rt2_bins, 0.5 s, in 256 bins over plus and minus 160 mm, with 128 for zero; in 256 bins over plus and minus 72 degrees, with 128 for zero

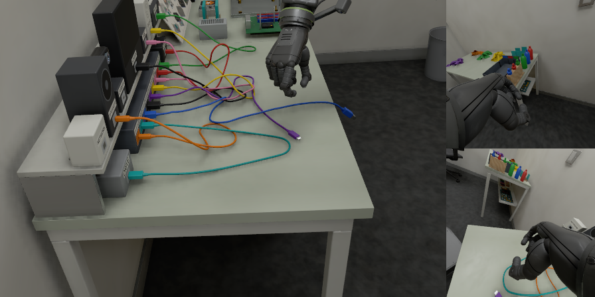R 143 -481 921, -5 20 -98, 97 26 0, 16, tips 14 19 90, 14 59 91, 6 36 62, -8 34 55, -18 33 50. L 420 304 1042, 4 -50 -87, -100 -9 1, 4, tips 15 -27 91, 15 -51 92, 6 -36 62, -8 -34 56, -18 -33 50. Base. Camera 690 6 1317, -49 -65 -58, -77 63 -6

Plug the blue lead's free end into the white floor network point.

0 127 128 128 128 128 128 203 128 128 128 128 128 128 128 128 128 128 128 128 128 128 128 127 128 128 128 128 128 243 128 128 128 128 128 128 128 128 128 128 128 128 128 128 128 150 148 114
